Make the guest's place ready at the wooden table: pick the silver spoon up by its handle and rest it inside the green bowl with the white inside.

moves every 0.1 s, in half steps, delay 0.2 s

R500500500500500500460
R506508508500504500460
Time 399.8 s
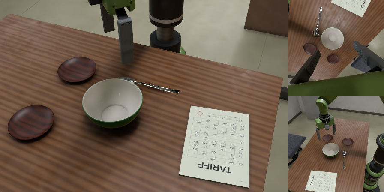C545 R484592380500600500536500407104

R515520517500508500460
R528540533500514500460
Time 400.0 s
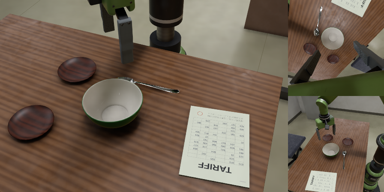C545 R484592380500600500536500407104

R541560550500522500460
R547576560500528500472
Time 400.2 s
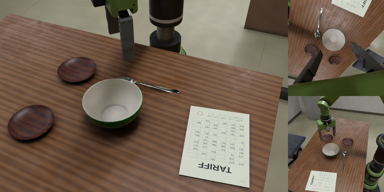C545 R486595382500600500533500405081

R549582562500530500500
R547586560500530500500
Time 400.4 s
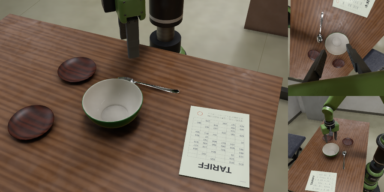C545 R490602388500600500524500403053

R547588556500530500500
R543594552500530500500
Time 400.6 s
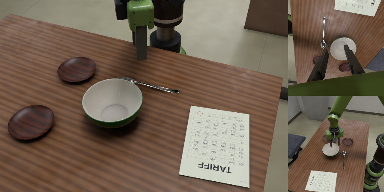C545 R495611395500600500513500401046

R538596546500530500500
R532600540500530500500
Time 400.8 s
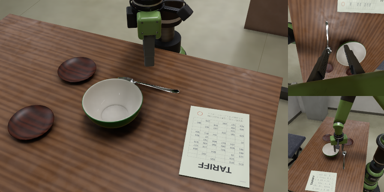C545 R500621400500600500502500400046

R526602531500528500500
R515588519500522500500
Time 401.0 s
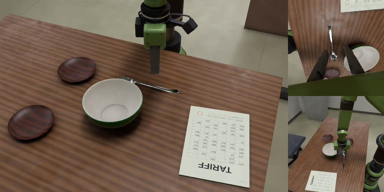C545 R504631405500600500492500400046

R506564508498512500487
R504538502498506498500
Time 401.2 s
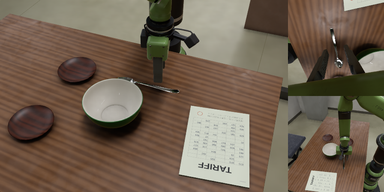C545 R506642408500600501482500402046

R502518500
R500504500500500500500
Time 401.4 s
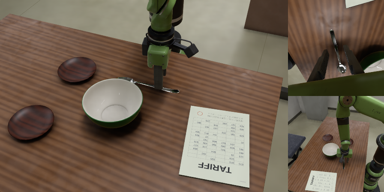C545 R507648409500600500478500402041

hold
R500500500
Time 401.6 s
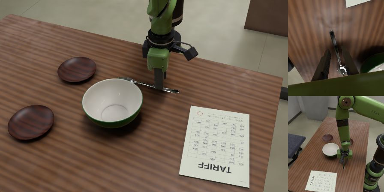C545 R507649409500600500477500403033

hold
R500500500500500500488
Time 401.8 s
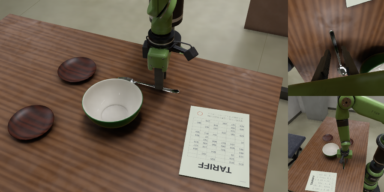C545 R507649409500600500478500403033

R500510500
R500524500
R500532500
R500528500500498500495
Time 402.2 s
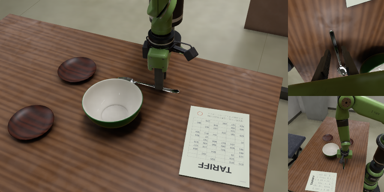C545 R507650409500600500478500403031

R500520500
R500512500500500500500
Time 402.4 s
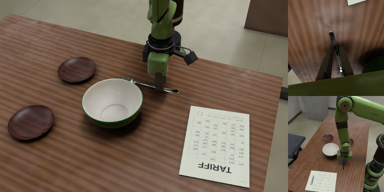C545 R507653409500600500478500403021

hold
R500502500
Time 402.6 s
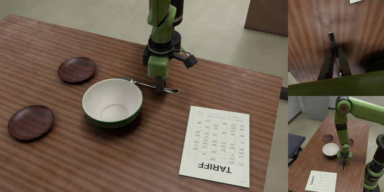C545 R507656409500600500479500402016

R500500500500500500484
hold
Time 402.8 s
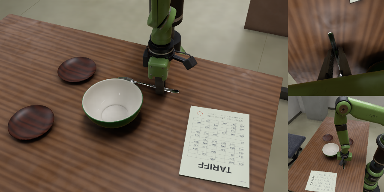C545 R507656409500600500478500402016

hold
hold
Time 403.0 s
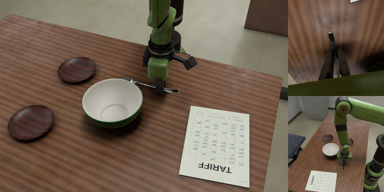C545 R507657409500600500478500402011

hold
hold
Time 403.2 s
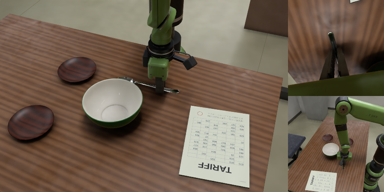C545 R507656409500600500478500402010

R500482500
R500462498500502500500
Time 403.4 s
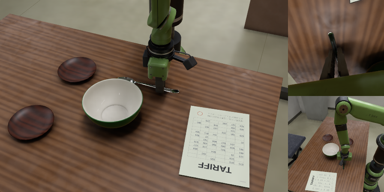C545 R507656409500600500478500402010

R495436490500508500500
R491418478500514500500
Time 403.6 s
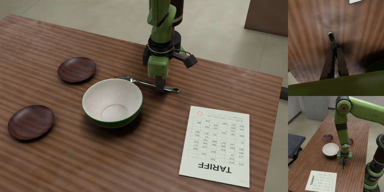C545 R507654409500600500478500402010

R484412461500518500500
R477420447502520500500
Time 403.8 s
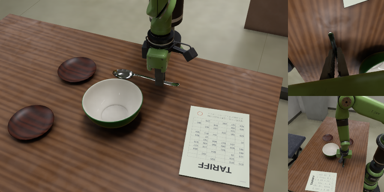C545 R506647407500600499474500403010

R472434429502520500500
R468450418500520498500
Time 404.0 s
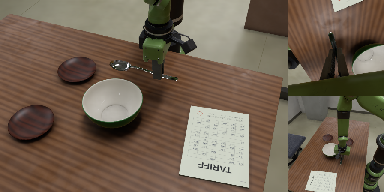C545 R505637403500600500468500405010

R470470417494520490500
R476484423487518479500
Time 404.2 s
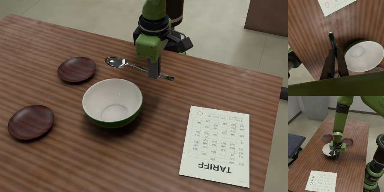C545 R502631395500600500461500408010

R483494433485512475500
R485498437485510473500
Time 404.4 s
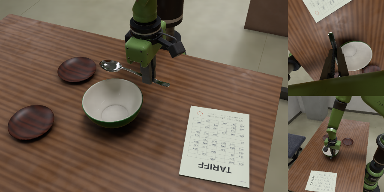C545 R499628386505600497454500411010

R489502448487508479500
R492504462491504486500
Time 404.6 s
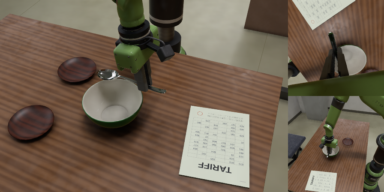C545 R497628379515599492451500413010

R495502480496502494500
hold
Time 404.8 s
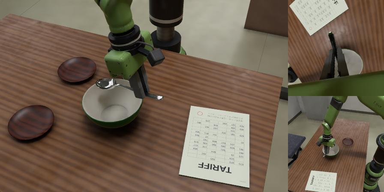C545 R496628374522597487448500414010

R500500500498500500500
hold
